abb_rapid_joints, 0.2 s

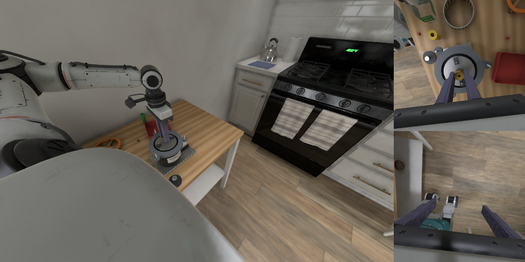R joints 139 52 -103 121 -51 97 -111, 313 -202 355, 0 0 -100, 0 -100 0, 128. L joints 31 100 -36 119 95 -81 -163, 324 454 155, 0 0 -100, 10 99 0, 25. Torso joints 367. Base. Head 45 42. Camera 130 59 563, 53 52 -67, 71 -71 0
T_ROB_R: MoveAbsJ [138.9,51.8,-103.1,121.4,-51.3,97.0,-111.5], vmax, fine, tool0;
T_ROB_R: g_MoveTo 128.0;
T_ROB_L: MoveAbsJ [30.5,100.3,-36.0,118.6,95.3,-81.2,-163.4], vmax, fine, tool0;
T_ROB_L: g_MoveTo 25.2;
Set_torso [366.9];
Set_base [0.0,0.0,0.0];
Set_head [44.9,41.9];

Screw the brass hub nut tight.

T_ROB_L: MoveAbsJ [30.6,100.5,-36.0,118.8,95.4,-81.2,-163.2], vmax, fine, tool0;
T_ROB_L: g_MoveTo 40.2;
Set_base [-0.1,0.0,0.0];
